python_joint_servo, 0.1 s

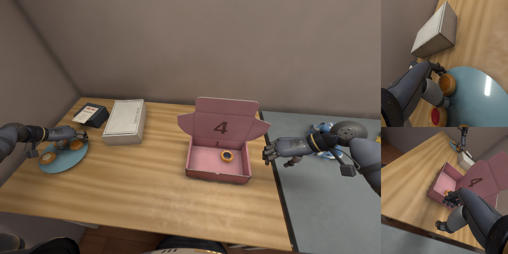R joints 6 58 -7 110 92 -81 -60, 406 -307 129, 1 0 -100, 15 99 0, 52, tips 15 13 124, 21 80 125, 4 81 125, -12 81 121, -27 83 109. L joints 36 64 -47 46 120 -57 -96, 512 588 27, 13 11 -98, -65 76 0, 72, tips 15 -3 124, 24 -91 126, 6 -90 125, -10 -40 66, -21 -39 60. Torso joints 748. Base. Head 3 50. Camera 127 4 655, 64 3 -77, 5 -100 0
right.servo_j([0.112, 1.016, -0.120, 1.916, 1.601, -1.418, -1.049])
right.gripper.move(0.052)
right.move_thumb(0.015, 0.013, 0.124)
right.move_index(0.021, 0.080, 0.125)
right.move_middle(0.004, 0.081, 0.125)
right.move_ring(-0.012, 0.081, 0.121)
right.move_little(-0.027, 0.083, 0.109)
left.servo_j([0.631, 1.121, -0.823, 0.806, 2.099, -0.990, -1.674])
left.gripper.move(0.072)
left.move_thumb(0.015, -0.003, 0.124)
left.move_index(0.024, -0.091, 0.126)
left.move_middle(0.006, -0.090, 0.125)
left.move_ring(-0.010, -0.040, 0.066)
left.move_little(-0.021, -0.039, 0.060)
torso.move(0.748)
base.move(0.000, 0.000, 0.000)
head.move(0.053, 0.874)

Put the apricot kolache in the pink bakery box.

right.move_thumb(0.015, 0.014, 0.124)
right.move_ring(-0.012, 0.080, 0.121)
right.move_little(-0.028, 0.083, 0.109)
left.gripper.move(0.061)
left.move_thumb(0.015, -0.012, 0.124)
left.move_index(0.024, -0.084, 0.126)
left.move_middle(0.006, -0.082, 0.125)
